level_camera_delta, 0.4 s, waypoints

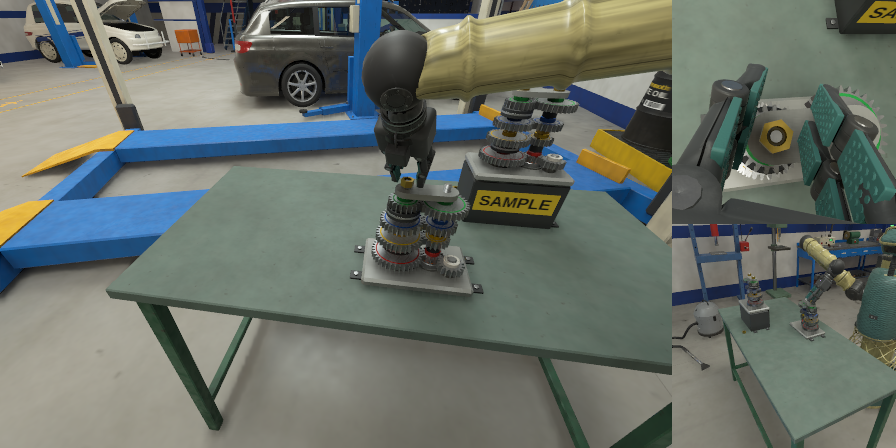R 141 242 522, 29 79 54, 88 0 -47, 36. Base. Head -11 35. Camera 483, 0 58 82, 100 0 0

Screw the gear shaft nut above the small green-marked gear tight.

R497497498474458508500
